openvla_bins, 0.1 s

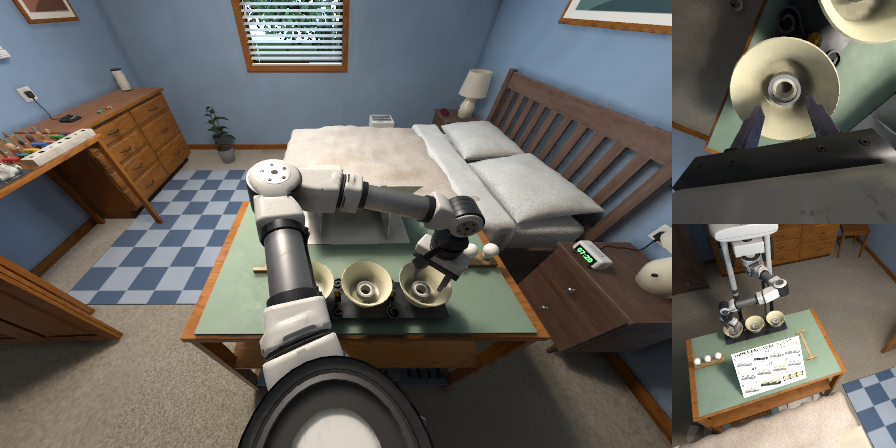R 248 146 598, 0 72 69, -72 -48 50, 59. Base. Head 0 45. Camera 661, 0 -71 -71

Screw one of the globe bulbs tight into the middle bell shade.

143 117 128 126 104 104 136 128 128 128 128 128
